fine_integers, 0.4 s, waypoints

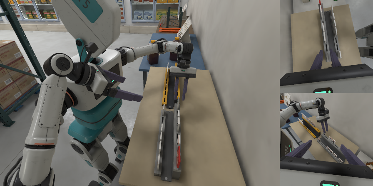R 310 -67 384, 40 68 -61, 85 -53 -2, 128. L 455 197 188, 11 -36 -93, -96 -29 0, 30. Base. Camera 575 -461 734, -38 68 -62, 89 46 -3
30978,-6702,38446,-21736,-11939,-10442,12800,45515,19735,18768,23099,-17123,4506,2984,0,0,0

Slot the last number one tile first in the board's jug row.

30953,-6693,38436,-21727,-11936,-10446,12800,47816,12341,16278,23117,-17121,4480,2984,0,1,-5
